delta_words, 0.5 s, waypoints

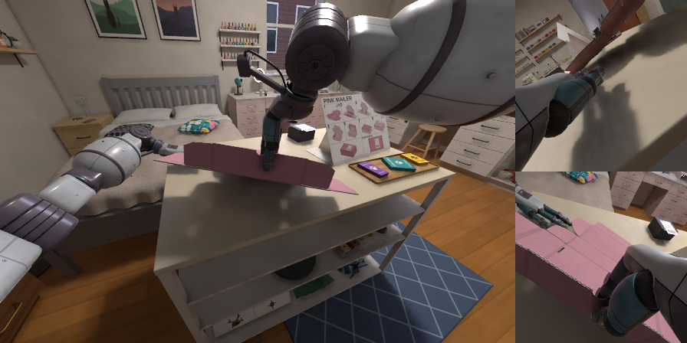R 24 211 383, -18 97 -14, 1 14 99, 0, tips 22 43 152, 29 61 154, 6 60 154. L -298 428 676, 34 94 6, -93 35 -15, 35, tips 72 -128 92, 38 -177 120, 6 -189 126. Base. Head 1 32. Camera 1187, 0 53 85, 100 0 0

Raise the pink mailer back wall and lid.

R right 0 tipaway 0t502532487i499476488m501490494 L right 74 cw 5 open 1t500500500i500500500m500500500 B500500500 E500500
